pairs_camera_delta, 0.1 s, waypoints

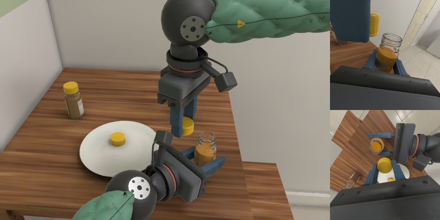R 36 28 573, -1 81 59, -56 48 -68, 38. L 97 97 618, 74 -23 63, 65 45 -61, 41. Camera 1266, 1 -81 -59

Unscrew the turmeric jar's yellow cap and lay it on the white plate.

R: position x=-107 y=+9 z=+53 rotation rx=-0.1 ry=+32.0 rz=+23.5 grip=-10 | L: position x=+0 y=+0 z=+1 rotation rx=+0.0 ry=+0.2 rz=-0.1 grip=-40
